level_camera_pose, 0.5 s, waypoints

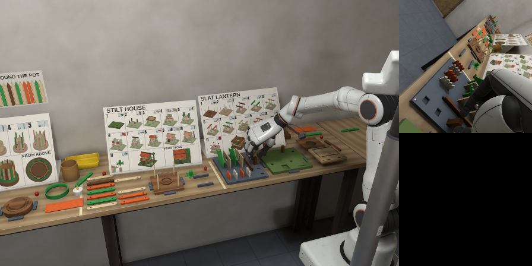R 252 811 1324, -9 94 34, -96 0 -28, 8, tips 21 45 177, 23 88 178, 7 62 105, -14 57 94, -30 55 84. Base. Camera 871, 0 46 89, 100 1 0
R563703581491594534404500472008t500500500i500500500m500500500r500500500l500500500 B500500500

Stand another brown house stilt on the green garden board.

R563705581491594533403498477000t500508500i501488500l501500499
